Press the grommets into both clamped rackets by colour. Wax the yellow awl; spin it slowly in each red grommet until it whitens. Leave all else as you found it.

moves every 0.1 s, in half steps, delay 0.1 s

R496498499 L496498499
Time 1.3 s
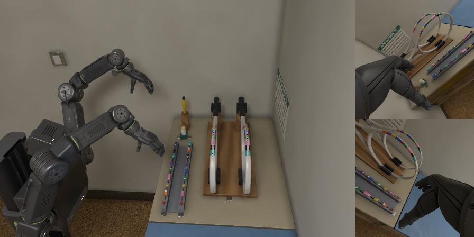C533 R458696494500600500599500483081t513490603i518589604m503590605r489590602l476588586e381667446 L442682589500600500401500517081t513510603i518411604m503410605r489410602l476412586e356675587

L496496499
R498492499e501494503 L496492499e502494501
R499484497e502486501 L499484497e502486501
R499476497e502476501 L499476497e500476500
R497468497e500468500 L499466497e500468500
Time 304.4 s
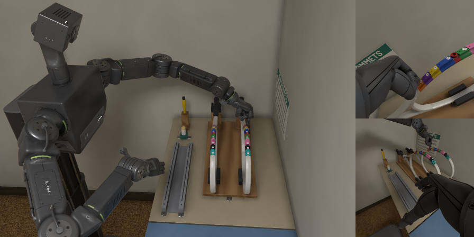C533 R456699471466580550587506549081t513490603i518589604m503590605r489590602l476588586e413661372 L561704542508598480401510509000t519462568i514456605m505463565r491466556l481467552e469648587

L496480501524504509500i500504499
L496482501532506512500i501504499m500500499
L497492501534506512500i500501500
L498502499524504509500
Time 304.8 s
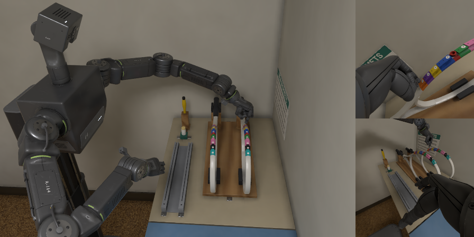C533 R456699471466580550587506549081t513490603i518589604m503590605r489590602l476588586e413661372 L561702542503600491401504512000t517463568i515461604m506463563r491466556l482467550e470646585

L498512499
L496516499
L497520497
L495520496
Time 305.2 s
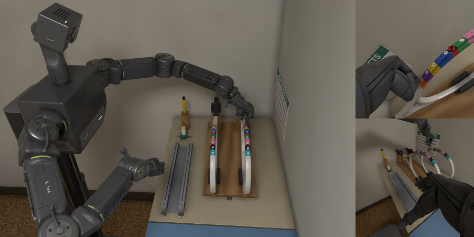C533 R456699471466580550587506550081t513490603i518589604m503590605r489590602l476588586e413661372 L561704543500600499401500513000t517463568i514460605m505463562r491466556l482467550e472646582

L496524494
hold
hold
Li500499500
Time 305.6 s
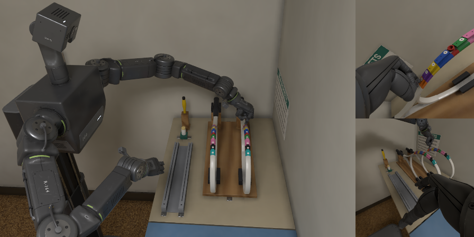C533 R456699471466580550587506550081t513490603i518589604m503590605r489590602l476588586e413661372 L561704543501600499401501513000t517463568i515460604m505463562r491466556l482467550e473646581

L495524496501502503500
hold
Li500499500
L493518495i499497501
L492504497
L494490498i500498501e501488503
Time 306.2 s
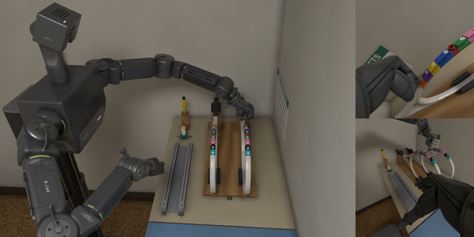C533 R456699471466580550587506550081t513490603i518589604m503590605r489590602l476588586e413661372 L561704543501600500401501513000t517463568i515462604m505463562r491466556l482467550e473647581

L493476489i500498501
L494466476i500497501
L492466469i500499500
L490478469i500501500
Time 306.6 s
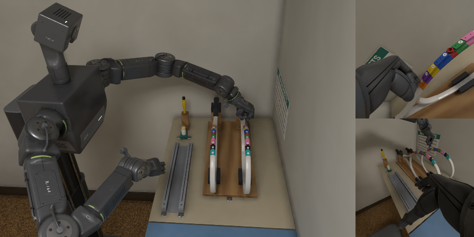C533 R457699471466580550587506549081t513490603i518589604m503590605r489590602l476588586e413661372 L561702541500600500401500514000t517463568i515459605m505463562r491466556l482467550e473645582

L494494476
L497508486
L498518493
L498522495
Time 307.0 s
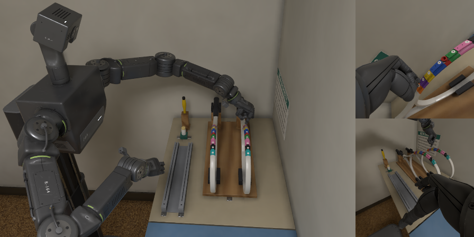C533 R456699471466580550587506549081t513490603i518589604m503590605r489590602l476588586e413661372 L560700537500600500401500514000t517463568i515460605m505463562r491466556l482467550e474644581

L495522496
L493526495
L495526496
hold
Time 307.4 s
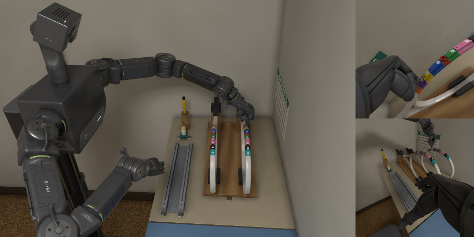C533 R456699471466580550587506550081t513490603i518589604m503590605r489590602l476588586e413661372 L560701537501600500401501514000t517463568i515460604m505463562r491466556l482467550e474645580

hold
hold
Li500498501
hold
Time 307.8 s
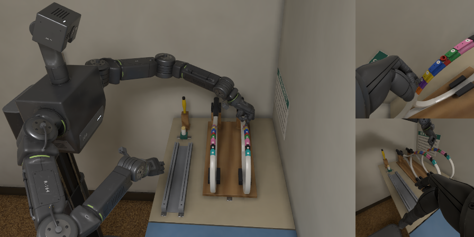C533 R456699471466580550587506550081t513490603i518589604m503590605r489590602l476588586e413661372 L560702537501600499401501513000t517463568i515462604m505463562r491466556l482467550e474645580

L492522497i499497501
L494508498
L494492498i499496501
L495478490
L494470476
L492470469
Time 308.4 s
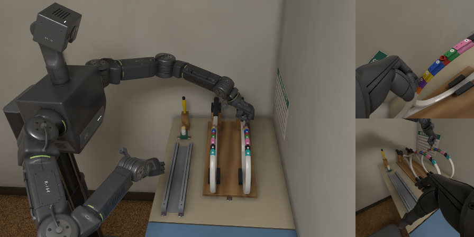C533 R457699471466580550587506549081t513490603i518589604m503590605r489590602l476588586e413661372 L560701537500600500401500514000t517463568i514460604m505463562r491466556l482467550e474645580

L490480469i500498501
L491496478i500499501
L497508486
L498518493i500501500
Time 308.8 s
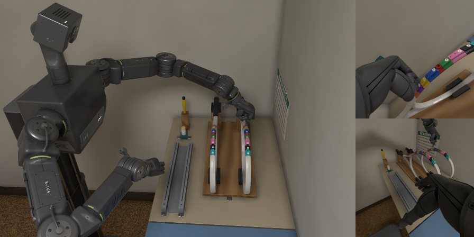C533 R456699471466580550587506549081t513490603i518589604m503590605r489590602l476588586e413661372 L559698532500600500401500514000t517463568i515459605m505463562r491466556l482467550e475644579

L499522497i500499500
L497524497i500499500
L494526498i500499500
L494526498i499497501
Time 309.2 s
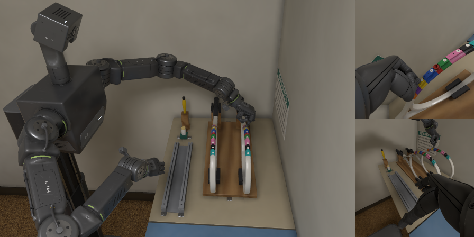C533 R456699471466580550587506550081t513490603i518589604m503590605r489590602l476588586e413661372 L560700531500600500401500514000t517463568i515461604m505463562r491466556l482467550e475645578

Li500499501
Li499496501
L496526499i500498501
Li500499501
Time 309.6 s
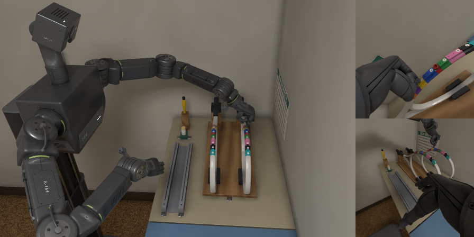C533 R456699471466580550587506550081t513490603i518589604m503590605r489590602l476588586e413661372 L560700531501600499401501514000t517463568i515461604m505463562r491466556l482467550e475645578

Li499497501
L494522498i499498501
L494508500e502492501
L494492498i499497501e501488503
L492480486i500498501
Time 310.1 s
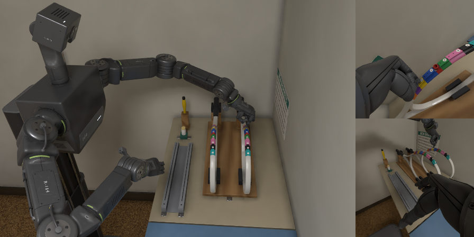C533 R456699471466580550587506550081t513490603i518589604m503590605r489590602l476588586e413661372 L560700531501600500401501514000t517463568i515461604m505463562r491466556l482467550e475645578

L493472472
L491474461i500499500
L489484460i500501500
L491500471
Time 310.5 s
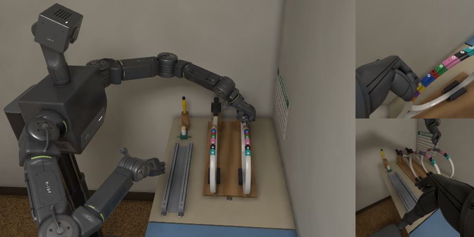C533 R457699471466580550587506549081t513490603i518589604m503590605r489590602l476588586e413661372 L559697527500600500401500514000t517463568i515460604m505463562r491466556l482467550e476643577

L495510483
L498518493
L499522497
L498522499
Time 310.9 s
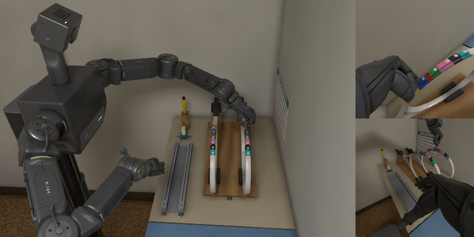C533 R456699471466580550587506549081t513490603i518589604m503590605r489590602l476588586e413661372 L558698524500600500401500514000t517463568i515460605m505463562r491466556l482467550e477644575

L496526501
hold
Li500498501
L496524501
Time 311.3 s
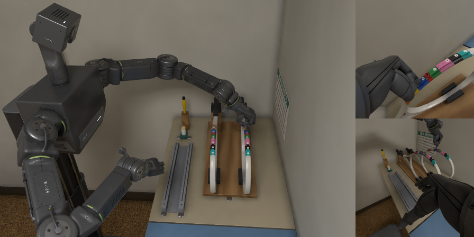C533 R456699471467580550587506550081t513490603i518589604m503590605r489590602l476588586e413661372 L559699524501600499401501514000t517463568i515461604m505463562r491466556l482467550e477645575

Li499497501
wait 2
L496506501i499496501
L496492499i499495502
L496480488
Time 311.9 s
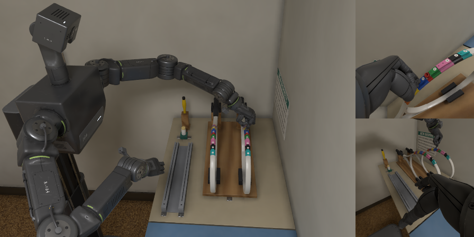C533 R456699471466580550587506550081t513490603i518589604m503590605r489590602l476588586e413661372 L559699524501600499401501514000t517463568i515462604m505463562r491466556l482467550e477645575

L494474476
L493478468
L489490466i500502500
L490504475
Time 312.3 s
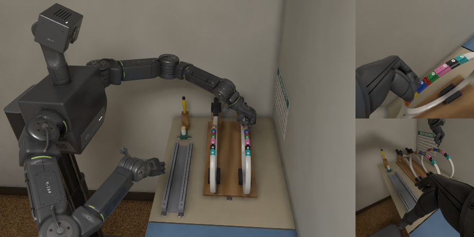C533 R457699471466580550587506549081t513490603i518589604m503590605r489590602l476588586e413661372 L558696521500600500401500514000t517463568i514457605m505463562r491466556l482467550e477644574

L495514485
L498520495
L498522499
L497522501e503504492
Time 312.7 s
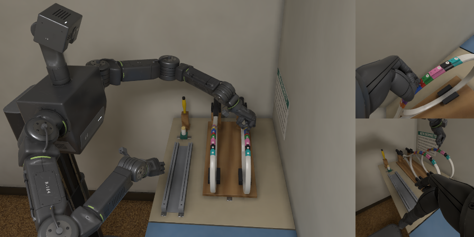C533 R456699471466580550587506549081t513490603i518589604m503590605r489590602l476588586e413661372 L558698518500600500401500514000t517463568i515461604m505463562r491466556l482467550e478645572

L496526501i500498501
hold
hold
Li500497501
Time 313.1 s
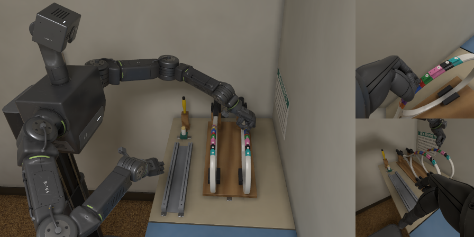C533 R456699471467580550587506550081t513490603i518589604m503590605r489590602l476588586e413661372 L558698518501600500401501514000t517463568i515462604m505463562r491466556l482467550e478645572

hold
Li499496501
L496524501
L496522501i499497501
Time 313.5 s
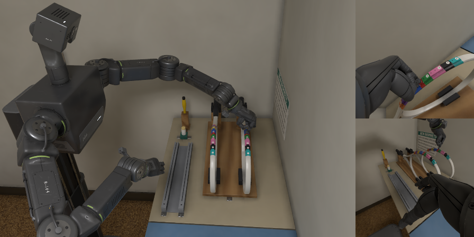C533 R456699471466580550587506550081t513490603i518589604m503590605r489590602l476588586e413661372 L558698518501600500401501514000t517463568i515462604m505463562r491466556l482467550e478645572

L496508501i499497501
L494492500i499496502
L493482491
L494476483
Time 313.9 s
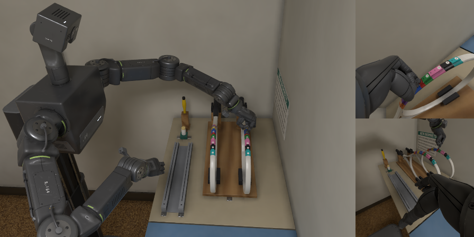C533 R456699471466580550587506549081t513490603i518589604m503590605r489590602l476588586e413661372 L558698518500600500401500514000t517463568i515461604m505463562r491466556l482467550e478644572

L494482475
L493494474
L492506480i500501500
L495514490
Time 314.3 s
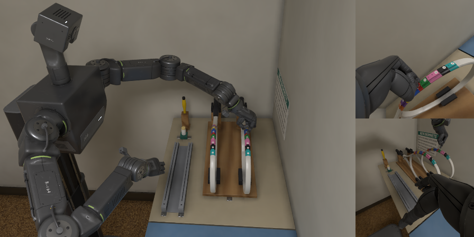C533 R456699471466580550587506549081t513490603i518589604m503590605r489590602l476588586e413661372 L557696515500600500401500514000t517463568i514458605m505463562r491466556l482467550e479644571

L497518497
L498522499i500501500
L497522501
L496526501
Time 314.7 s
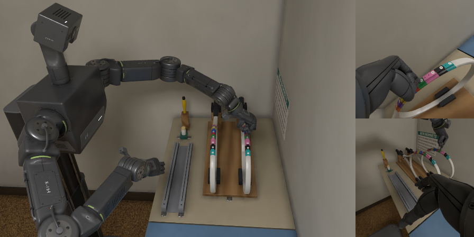C533 R456699471466580550587506549081t513490603i518589604m503590605r489590602l476588586e413661372 L557698514500600500401500514000t517463568i514460604m505463562r491466556l482467550e479645570

hold
hold
L497524501
Li500499500
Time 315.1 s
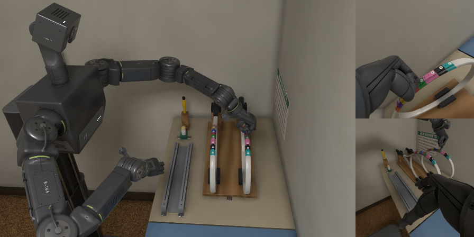C533 R456699471466580550587506550081t513490603i518589604m503590605r489590602l476588586e413661372 L557699514501600499401501514000t517463568i514460604m505463562r491466556l482467550e479645569

hold
Li500499500
L493520502i499497501
L493506502i499496502
L494492498
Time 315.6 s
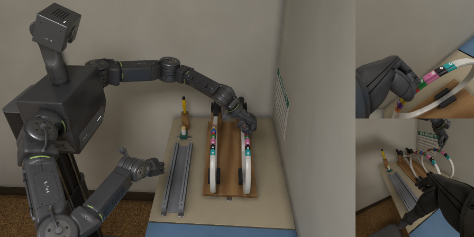C533 R456699471466580550587506550081t513490603i518589604m503590605r489590602l476588586e413661372 L558699514501600499401501514000t517463568i515461604m505463562r491466556l482467550e479645569

L495484485i500498501
L493480472i500499500
L493484461
L491496461i500501500e510494474
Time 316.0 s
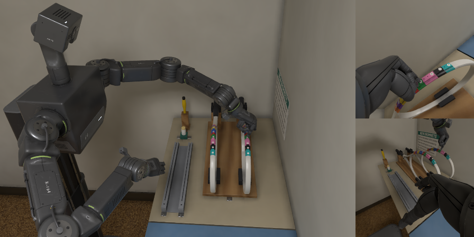C533 R457699471466580550587506549081t513490603i518589604m503590605r489590602l476588586e413661372 L557698512500600500401500514000t517463568i514459605m505463562r491466556l482467550e480645568

L491508471i500502500
L493516485i500501500
L497520497
L497522501
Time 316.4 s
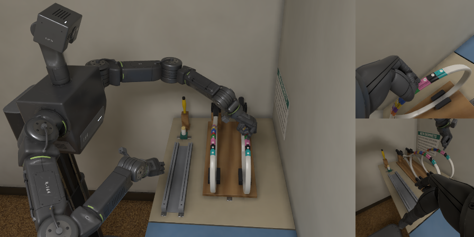C533 R456699470466580550587506549081t513490603i518589604m503590605r489590602l476588586e413661372 L556698507500600500401500514000t517463568i515460604m505463562r491466556l482467550e481644565

L497524501
L497524503
L497526503
Li500498501
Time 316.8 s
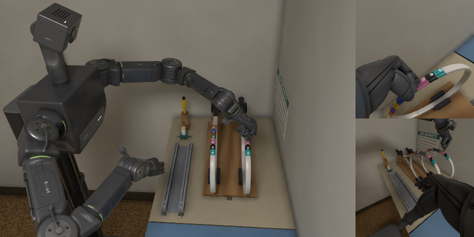C533 R456699471466580550587506550081t513490603i518589604m503590605r489590602l476588586e413661372 L556699507501600500401501514000t517463568i515461604m505463562r491466556l482467550e481645565

hold
hold
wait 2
L496506501
L494490498
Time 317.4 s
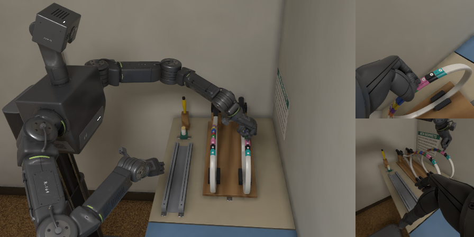C533 R456699471466580550587506550081t513490603i518589604m503590605r489590602l476588586e413661372 L557700507501600500401501514000t517463568i515462604m505463562r491466556l482467550e481646565

L493484485i499496501
L492482469i499496501
L491490461i499498501
L489502460
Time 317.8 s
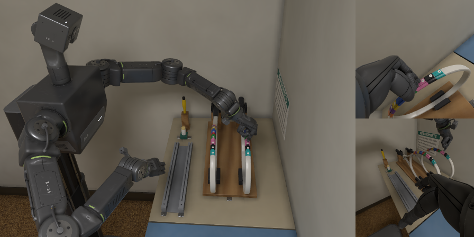C533 R457699471466580550587506549081t513490603i518589604m503590605r489590602l476588586e413661372 L556699505500600500401500514000t517463568i515460604m505463562r491466556l482467550e481645564

L491512471i500499500
L495518483i500501500
L499522497
L499524502
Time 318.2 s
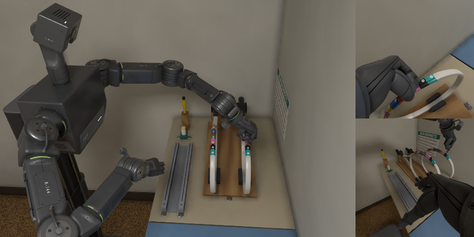C533 R456699470466580550587506549081t513490603i518589604m503590605r489590602l476588586e413661372 L555699500500600500401500514000t517463568i514459605m505463562r491466556l482467550e482646560

L499522504
L496526505
hold
hold
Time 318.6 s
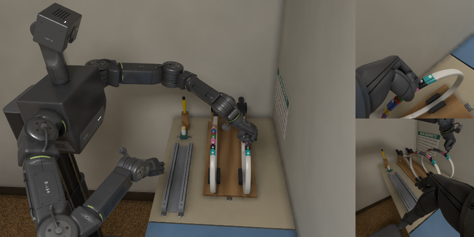C533 R456699471466580550587506550081t513490603i518589604m503590605r489590602l476588586e413661372 L556701500501600500401501514000t517463568i515461604m505463562r491466556l482467550e482647560

hold
L497508503i500498501
L494492500
L493486489e505488493
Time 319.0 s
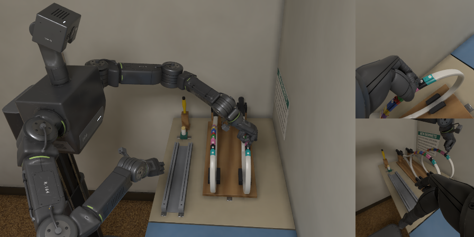C533 R456699470466580550587506550081t513490603i518589604m503590605r489590602l476588586e413661372 L556701500501600500401501514000t517463568i515461604m505463562r491466556l482467550e482647560

L494486476e506488483
L493492468
L491504467i499500500
L491514478
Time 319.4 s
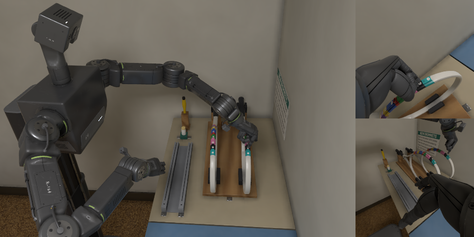C533 R457699471466580550587506549081t513490603i518589604m503590605r489590602l476588586e413661372 L555700497500600500401500514000t517463568i515460605m505463562r491466556l482467550e483646558

L496520488
L498522499
L499522504
L498522506
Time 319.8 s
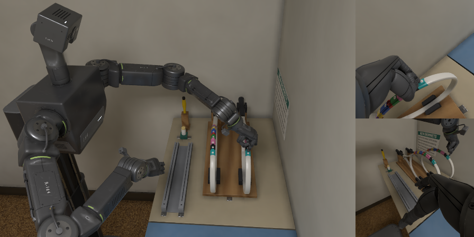C533 R456699470466580550587506549081t513490603i518589604m503590605r489590602l476588586e413661372 L555703494500600500401500514000t517463568i514460605m505463562r491466556l482467550e483647556

L497526508i500499500
L497526508
hold
Li500499501
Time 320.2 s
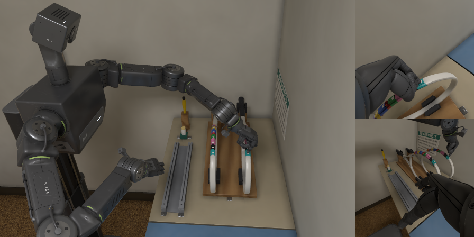C533 R456699470467580550587506549081t513490603i518589604m503590605r489590602l476588586e413661372 L555704494501600500401501514000t517463568i515462604m505463562r491466556l482467550e483648555

Li499497501
Li499497501
hold
L495520509
L495504507i499496502
L490486505
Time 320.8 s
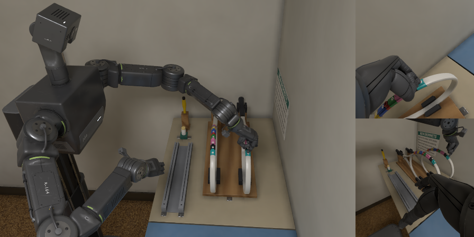C533 R456699470466580550587506549081t513490603i518589604m503590605r489590602l476588586e413661372 L555704494501600500401501514000t517463568i515463603m505463562r491466556l482467550e483648555

L470466506
L445446510i499495501
L408444513i500499500e486474567
L377456517e481476576
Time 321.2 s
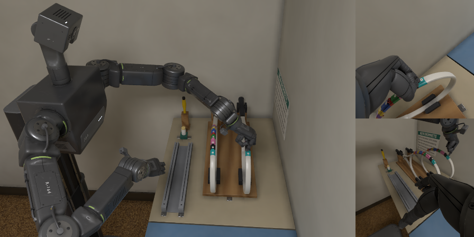C533 R457699471466580550587506550081t513490603i518589604m503590605r489590602l476588586e413661372 L552701494500600500401500514000t517463568i514459605m505463562r491466556l482467550e482647558

L357480518
L355502517i500499500e475490568
L375526516i500499500e480494550
L402540513i500499500e484504532
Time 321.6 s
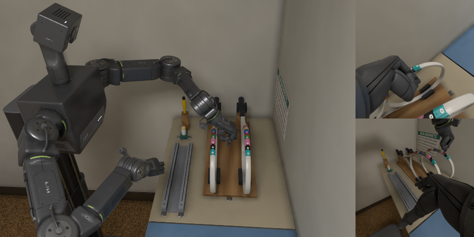C533 R456699471466580550587506550081t513490603i518589604m503590605r489590602l476588586e413661372 L535695496501600500401501514000t517463568i515461604m505463562r491466556l482467550e479644570

L435542508i500499500e490510516
L464534504i500499500e495508507
L484526503i500499500e497510501
L494520504i500499500e498510499
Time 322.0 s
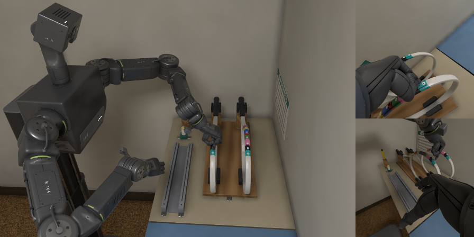C533 R456699471466580550587506550081t513490603i518589604m503590605r489590602l476588586e413661372 L521702498500600500401500514000t517463568i515463604m505463562r491466556l482467550e477645574

L496518505e498510499
L498516506i500499500e498510499
L498516506e498508499
L498516506i499498501e501504498
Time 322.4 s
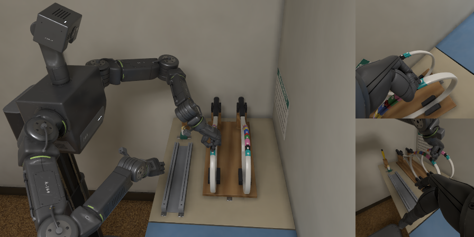C533 R456699470466580550587506550081t513490603i518589604m503590605r489590602l476588586e413661372 L520704498500600500401500514000t517464568i515464603m505463562r491466556l482467550e477646575

Li499497501e501504498
Li499496501
hold
Li499495502
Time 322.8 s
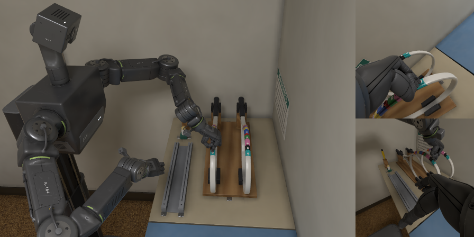C533 R456699470466580550587506549081t513490603i518589604m503590605r489590602l476588586e413661372 L520704498501600500401501514000t517464568i515464603m505463562r491466556l482467550e477646575

L495512507
L496500505i499494502
L496488505i498493502
L499476515i498493502
L501466526
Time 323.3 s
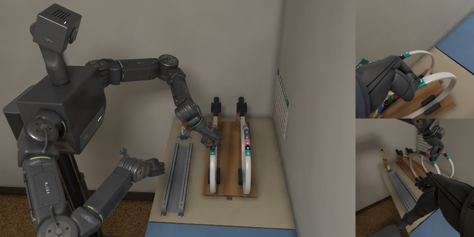C533 R456699470466580550587506550081t513490603i518589604m503590605r489590602l476588586e413661372 L520703499500600500401500514000t517463568i515460604m505463562r491466556l482467550e477646575

L501468532i500498501
L499482532i500501500
L500496523i500502499
L500508513
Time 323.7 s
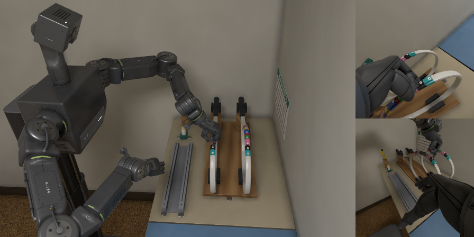C533 R456699471466580550587506550081t513490603i518589604m503590605r489590602l476588586e413661372 L520699503500600500401500514000t517463568i514458605m505463562r491466556l482467550e475643578

L500516506
L499522504
L499522504i500499500
L497520503i500499500
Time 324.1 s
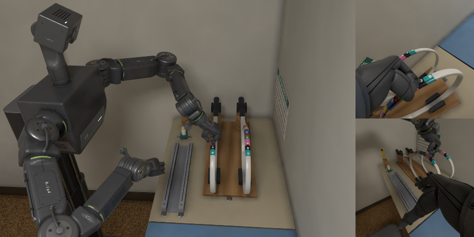C533 R456699471466580550587506549081t513490603i518589604m503590605r489590602l476588586e413661372 L521701504500600500401500514000t517463568i515462604m505463562r491466556l482467550e474644580

L497522503i500499500
hold
hold
Li499497501
hold
